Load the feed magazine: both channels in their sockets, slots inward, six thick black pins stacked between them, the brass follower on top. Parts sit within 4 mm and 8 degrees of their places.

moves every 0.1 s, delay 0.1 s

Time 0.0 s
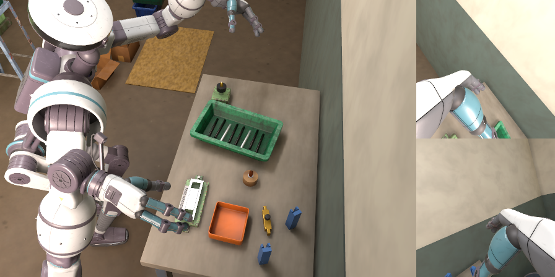C550 R481700367583553517540465415119t521486652i530630654m506630655e390788351 L538708553531542415422460451119t521513652i530370654m506370654e451763643

hold
B500499500
B498495500
B496489500
B495484500
B494479500
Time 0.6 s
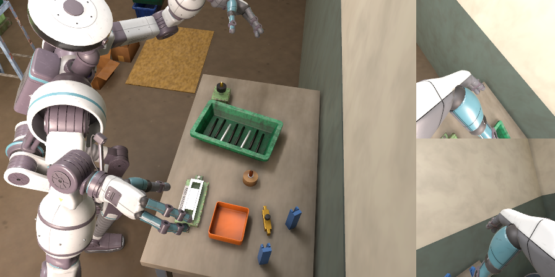C550 R481700366583553517540465415119t521486652i530630654m506630655e390788349 L538709551531542415422460452119t521513652i530370654m506370654e450763641

B492475500
B491471500
B490468500
B489465500
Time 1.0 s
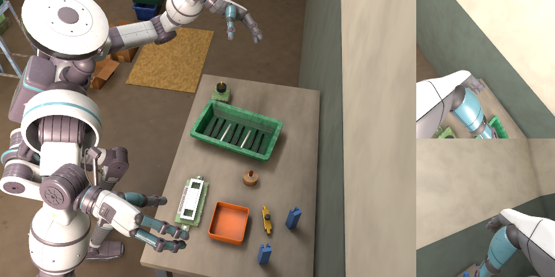C550 R479700356583553517540465415119t521486652i530630654m506630655e388788338 L537708542531542415422460452119t521513652i530370654m506370654e449763630

B488464499
B488463499
B488463500
B488463500
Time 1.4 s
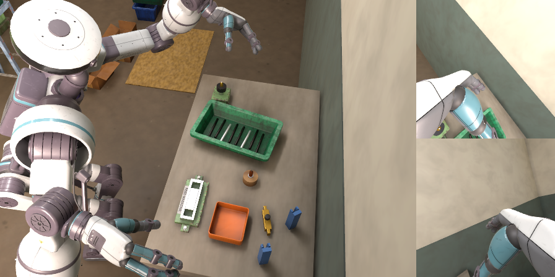C550 R476700340583553517540465415119t521486652i530630654m506630655e385788322 L534708526531542415422460452119t521513652i530370654m506370654e446763614

B489465500
B490467500
B490470500
B491473500
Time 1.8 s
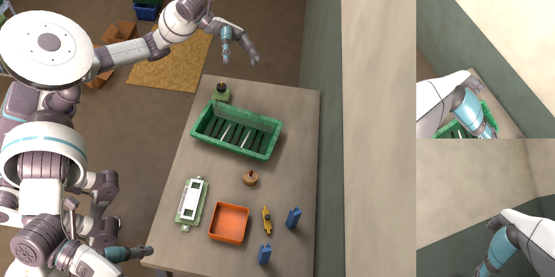C550 R473700322583553517540465415119t521486652i530630654m506630655e383788307 L531708508531542415422461452119t521513652i530370654m506370654e444763598

B493477500
B494482500
B496487500
B498493500
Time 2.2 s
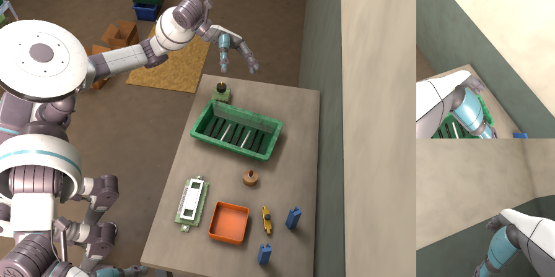C550 R471700312583553517540465415119t521486652i530630654m506630655e381788296 L529708497531543415422461452119t521513652i530370654m506370654e442763588

hold
hold
hold
hold
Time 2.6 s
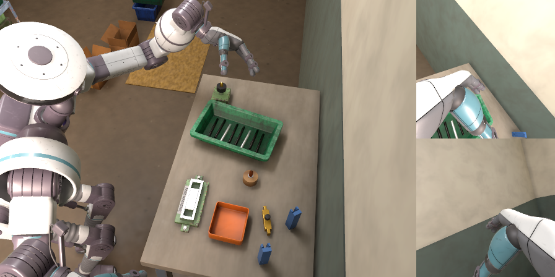C550 R471700310583553517540465415119t521486652i530630654m506630655e381788294 L529708496531542415422460452119t521513652i530370654m506370654e442763586

hold
hold
Li498500500m500512500
Li495500500m500542491
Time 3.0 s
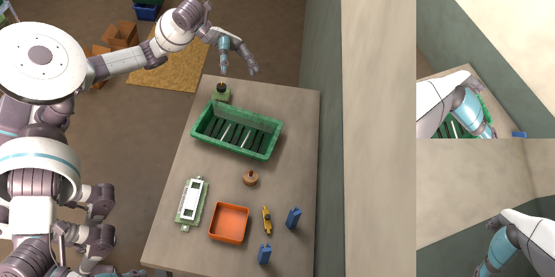C550 R471700310583553517540465415119t521486652i530630654m506630655e381788294 L529708496531542415422460452119t521513652i530370654m506370654e442763586

Li493500499m501566464
Li494500499m503557446
Lm501529456
Lm501507475
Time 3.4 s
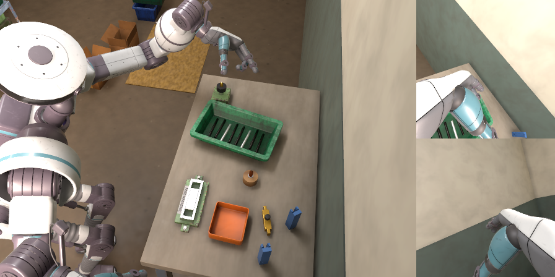C550 R471700310583553517540465415119t521486652i530630654m506630655e381788294 L529708496531542415422460452089t521514652i524371653m507437619e441763586

Lm501502490
hold
hold
L504504488501501499500t500498501i500509502
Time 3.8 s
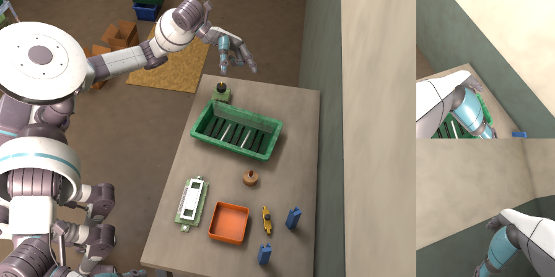C550 R471700310583553517540465415119t521486652i530630654m506630655e381788294 L529708496531542415422460452085t521514652i522371653m509446594e441763586

L508509475503503499500t500495501i500513502
L513513463506506497500t500492501i500514501
L515513460509509495500t500490501i500511500
L513512463511511494500t500488501i500510500
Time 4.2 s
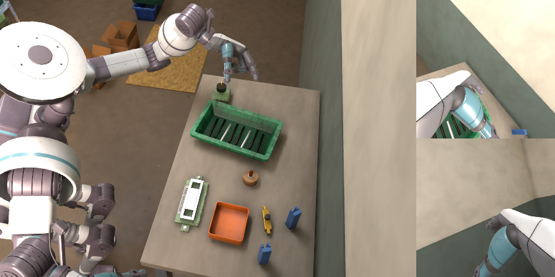C550 R471700310583553517540465415119t521486652i530630654m506630655e381788294 L532711487528546416419465454075t522510653i522384655m509446593e446763581

L511509470512512494500i500510498
L509507474513513493500i500510492
L509507476512513493500t500498498i502510487
L509506476512512493500t500495499i503509484
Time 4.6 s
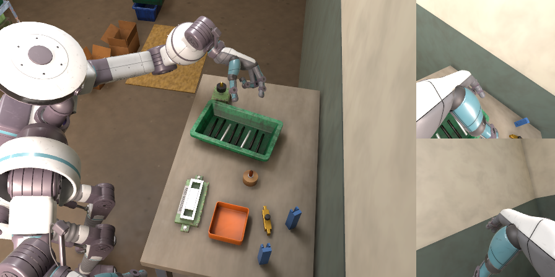C550 R471700310583553517540465415119t521486652i530630654m506630655e381788294 L536716473518558421409480464055t522497654i522399651m509446593e454761574

L509507476512512494500t500492499i502505491
L509506476512512494500t500492498i501503495e513488489
L509507476512512494500t500491492i500503498e512488490
L508506476512512493500t502489484
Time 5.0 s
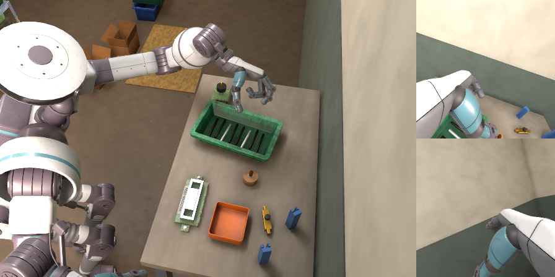C550 R471700310583553517540465415119t521486652i530630654m506630655e381788294 L540720463511570430402494479042t522489653i525408637m509446593e459757569

L508507476512512493500t502489483
L508506475512512494500t500492492i500502499m500500499
L508507475512512494500t499493503i501509498m500500497
L508506475511512493500t501501498i500500501m499500500
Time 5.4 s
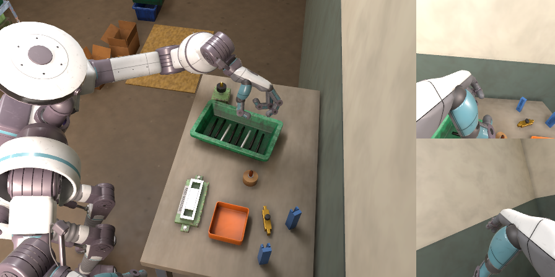C550 R471700310583553517539465415119t521486652i530630654m506630655e381788294 L543723453506581442400506497027t524476636i525410635m509446593e465753563

L508507476511512493500t501500496i499497501m500500501
L508507476512512494500t501500495i499495501
L508507475512513494500
L508507474512513494500
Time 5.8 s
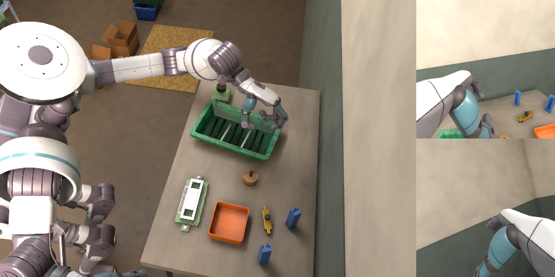C550 R471700310583553517540465415119t521486652i530630654m506630655e381788294 L546726443506590456403515518025t524474634i525411635m509446593e471748555

L507507474512512493500e511486483
L507507475512512493500
L507507476512512493500
L507508475512512494500
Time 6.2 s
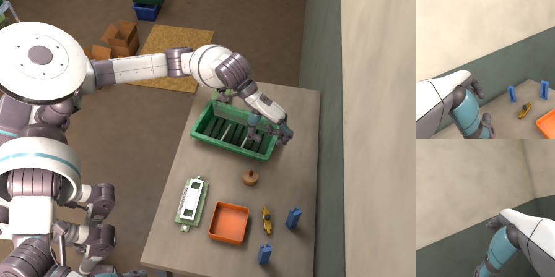C550 R471700310583553517540465415119t521486652i530630654m506630655e381788294 L549730432508596472410519539025t524473633i525410635m509446593e476742547

L507508475512512494500
L507508475512512494500
L507507475512512493500
L507507475511513493500
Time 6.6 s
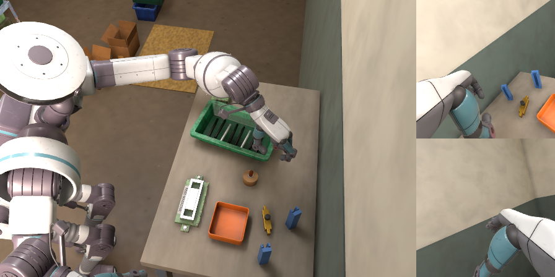C550 R471700310583553517540465415119t521486652i530630654m506630655e381788294 L552734422513598488420518557025t524473633i525410635m509446593e480737537

L507508475511513493500e508486477
L507508475512512494500
L506508475512512494500
L506509473512512493500
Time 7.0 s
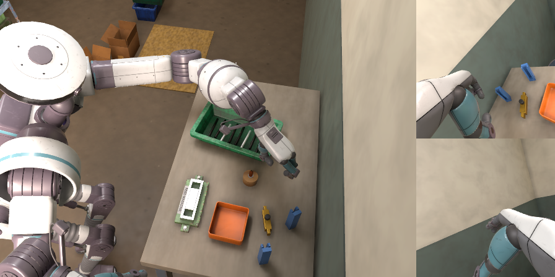C550 R471700310583553517540465415119t521486652i530630654m506630655e381788294 L556737412522598502434513574025t524473633i525410635m509446593e483731527

L508511471512512493500
L510512465511512494500
L512514459510511494500e505488460
L511513461507508496500e503479466
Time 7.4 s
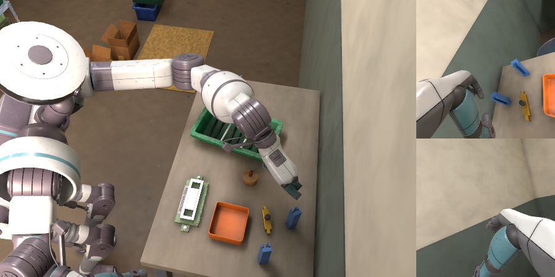C550 R471700310583553517540465415119t521486652i530630654m506630655e381788294 L559741400532594514449505586025t524473633i525410635m509446593e485727514

L509510470504504497500e501474476
L505504485e500483489
L502501496e500495498
Le500500502
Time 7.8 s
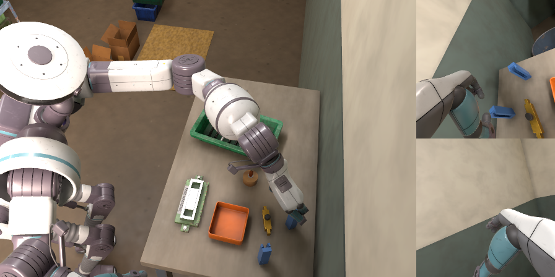C550 R471700310583553517539465415119t521486652i530630654m506630655e380788294 L563745387538590519456499590025t524473633i525410635m509446593e486719502

hold
hold
hold
L503510502e500498503
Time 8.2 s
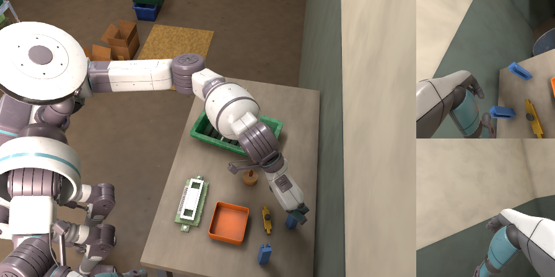C550 R471700310583553517540465415119t521486652i530630654m506630655e381788294 L563745387538591518456500590025t524473633i525410635m509446593e486719503

L507521504e499494507
L511529505e499491507
L512531506e499497507
L510526505e500506503
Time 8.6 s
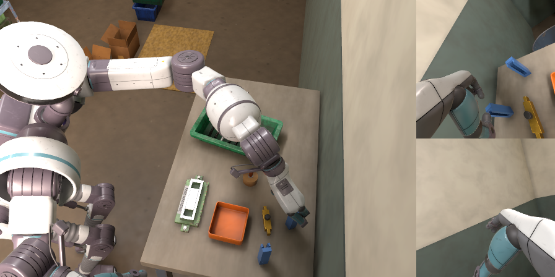C550 R471700310583553517540465415119t521486652i530630654m506630655e381788294 L566753388538591518456500590025t524473633i525410635m509446593e486716504

L507518504499501500500e501509502
L503509502
hold
L500499499500500500500
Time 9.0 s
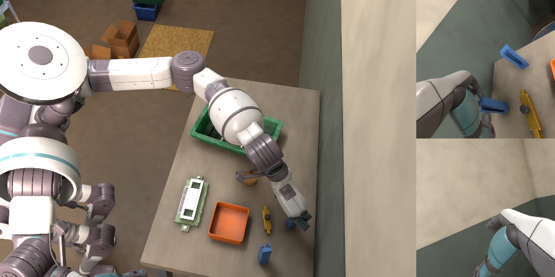C550 R471700310583553517540465415119t521486652i530630654m506630655e381788294 L569761390538591518457501590025t524473633i525410635m509446593e486719506

hold
hold
hold
Lt500498500i500502500
Lt500495500i501505500
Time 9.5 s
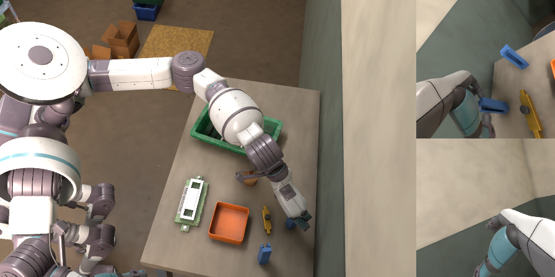C550 R471700310583553517540465415119t521486652i530630654m506630655e381788294 L569761390538591518457501590025t524473633i525410635m509446593e486719505

Li501505500
Li501505500
Lt500498500i501505500
Li500505500
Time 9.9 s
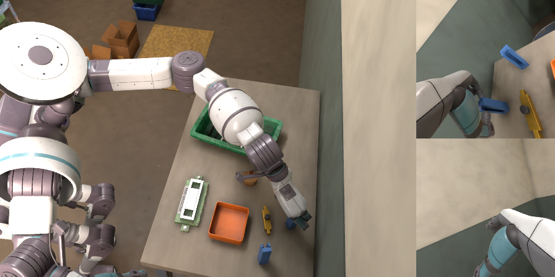C550 R471700310583553517540465415119t521486652i530630654m506630655e381788294 L569761390538591518457501590017t524468633i526416635m509446593e486719505

Lt500498500i500505500
Lt500497500i499500500
Lt500496500i500498500
Lt500496500
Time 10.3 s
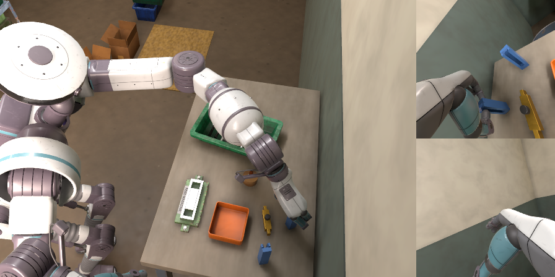C550 R471700310583553517540465415119t521486652i530630654m506630655e381788294 L569761390538591518457501590012t524465633i526420635m509446593e486719505

Lt500497500
Lt500497500
hold
Lt500498500
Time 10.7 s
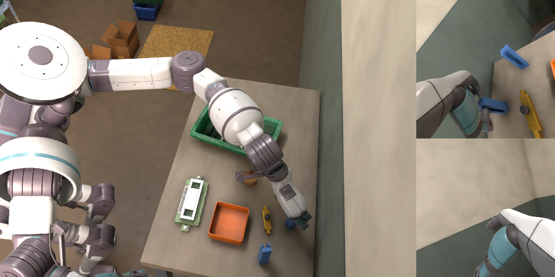C550 R471700310583553517540465415119t521486652i530630654m506630655e381788294 L569761390538591518457501590009t525461634i526418636m509446593e486719505

hold
Lt500498500
hold
Lt500498500
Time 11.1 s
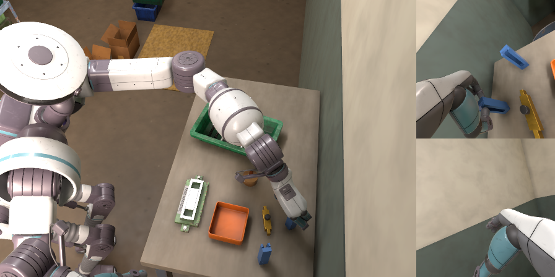C550 R471700310583553517540465415119t521486652i530630654m506630655e381788294 L569761390538591518457501590008t525460634i526418636m509446593e486719505

Lt500502500
Lt500495497i501508497m500500498
Lt501488494i502514494m500501496
Lt501491495i502510496
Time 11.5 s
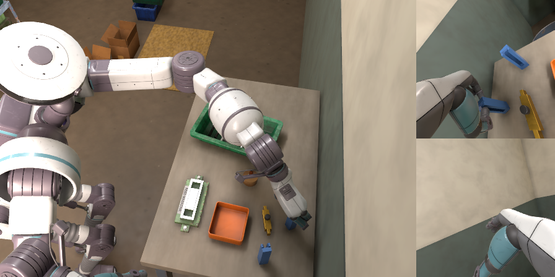C550 R471700310583553517540465415119t521486652i530630654m506630655e381788294 L569761390538591518457501590007t525459633i526419635m509446593e486719505

Lt501491496m500500496
Lm500500496
Lt501490495m500500496
Lt501489495i501510496m500500496
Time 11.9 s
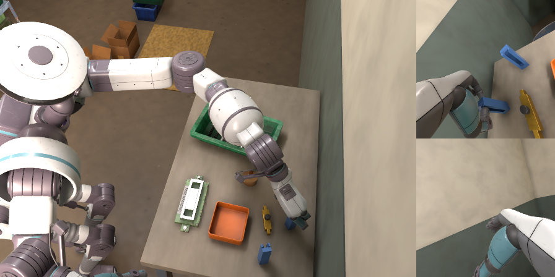C550 R471700310583553517540465415119t521486652i530630654m506630655e381788294 L569761390538591518457501590006t524459633i527420635m509446586e486719505

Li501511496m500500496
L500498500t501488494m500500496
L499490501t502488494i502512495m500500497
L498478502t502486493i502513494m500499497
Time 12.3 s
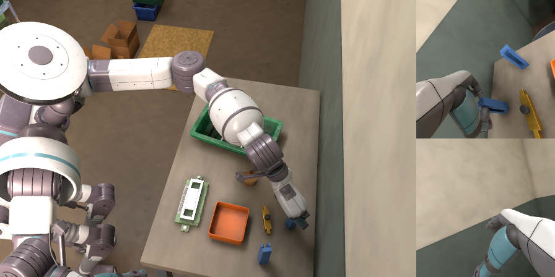C550 R471700310583553517540465415119t521486652i530630654m506630655e381788294 L569761390538591518457501590005t524459633i526420635m509446581e486719505

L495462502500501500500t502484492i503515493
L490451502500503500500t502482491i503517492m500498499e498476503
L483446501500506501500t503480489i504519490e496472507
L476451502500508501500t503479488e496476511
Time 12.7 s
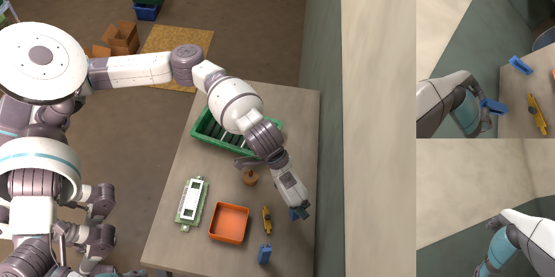C550 R471700310583553517540465415119t521486652i530630654m506630655e381788294 L566745391539591517459501591006t524459634i526421635m509445579e486712507

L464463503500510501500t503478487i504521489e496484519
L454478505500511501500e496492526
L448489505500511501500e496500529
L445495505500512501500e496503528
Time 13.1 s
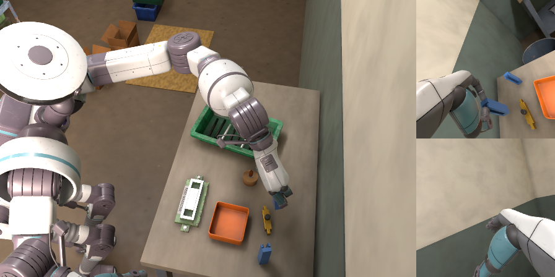C550 R471700310583553517540465415119t521486652i530630654m506630655e381788295 L550731392540591511474501596006t525459634i529421635m509444579e484705514

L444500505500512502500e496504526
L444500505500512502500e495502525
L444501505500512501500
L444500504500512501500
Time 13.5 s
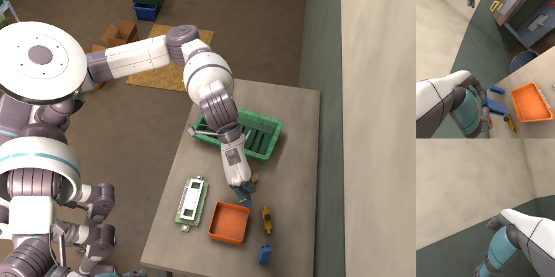C550 R471700310583553517540465415119t521486652i530630654m506630655e380788295 L526731394541591503491500600006t525459634i529421635m509444579e482706526

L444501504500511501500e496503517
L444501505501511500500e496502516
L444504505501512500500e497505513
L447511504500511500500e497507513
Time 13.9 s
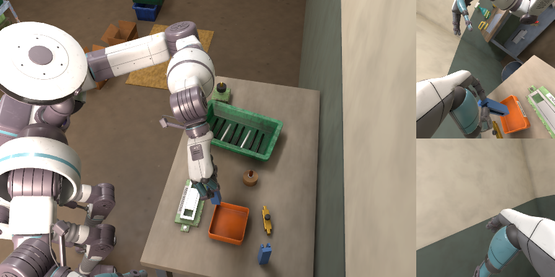C550 R471700310583553517540465415119t521486652i530630654m506630655e381788294 L506731396543590498505500600006t525459634i529421635m509444579e480707534

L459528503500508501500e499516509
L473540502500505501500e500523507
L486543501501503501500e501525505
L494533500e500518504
